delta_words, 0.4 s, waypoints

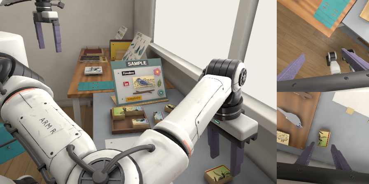R 237 360 395, 24 96 12, -42 -1 91, 57. L -428 178 948, 0 100 0, 83 0 -57, 128. Base. Camera 422, 1 39 92, 100 -3 0

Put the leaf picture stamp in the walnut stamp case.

R right 1 down 26 tipnear 1 L right 0 B500500500
